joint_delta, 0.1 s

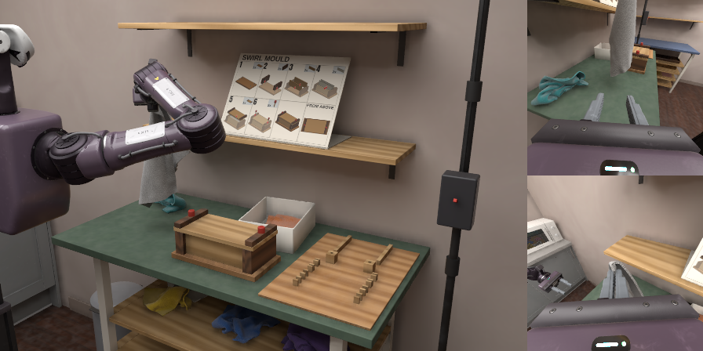R joints 116 63 -84 126 -46 -8 -57, 531 -67 1327, 73 58 -35, 62 -78 -1, 3. L joints 99 83 -123 98 -12 55 -123, 494 272 1044, 26 -91 -31, -96 -27 -1, 41. Torso joints 776. Base. Camera -702 -1145 1588, 84 46 -30, 48 -88 0

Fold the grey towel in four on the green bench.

R500500502499501501498497 B500500500
